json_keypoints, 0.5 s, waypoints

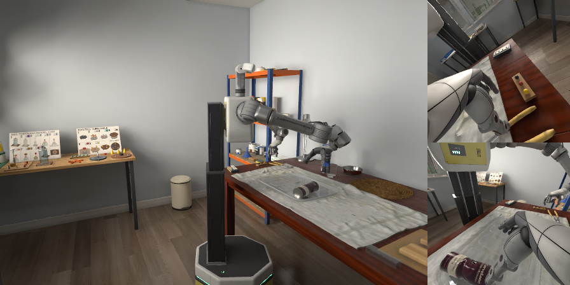R 518 -84 190, -48 -32 -82, -62 79 5, 104, tips 9 -10 133, 25 112 135, 6 113 135, -11 113 131. L 402 543 87, 0 0 -100, 83 56 -1, 46, tips 11 -7 133, 16 -91 132, 7 -47 81, -11 -44 71. Base. Camera -145 -1745 660, 1 98 -19, 100 -2 -2
{"right": {"points": [574.9, -44.7, 288.6, 556.0, -132.2, 187.5, 479.7, -35.0, 193.3], "thumb": [8.8, -10.0, 133.1], "index": [24.9, 112.3, 134.9], "middle": [6.5, 112.7, 135.3], "ring": [-11.3, 113.2, 131.3]}, "left": {"points": [402.4, 543.3, 206.7, 429.1, 561.3, 86.5, 374.7, 524.2, 86.8], "thumb": [11.5, -6.8, 133.4], "index": [16.4, -90.6, 132.1], "middle": [6.8, -47.1, 80.7], "ring": [-10.6, -43.7, 71.0]}, "base": [0.0, 0.0, 0.000]}

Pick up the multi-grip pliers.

{"right": {"points": [575.2, -44.7, 288.4, 556.2, -132.2, 187.3, 480.0, -35.0, 193.2], "thumb": [8.8, -9.9, 133.1], "index": [24.9, 112.2, 134.9], "middle": [6.5, 112.7, 135.4], "ring": [-11.4, 113.0, 131.4]}, "left": {"points": [452.8, 544.1, 173.4, 470.5, 555.0, 53.4, 435.4, 532.2, 53.5], "thumb": [15.3, -25.5, 122.1], "index": [17.5, -76.7, 123.6], "middle": [6.7, -46.6, 80.2], "ring": [-10.6, -43.7, 70.9]}}
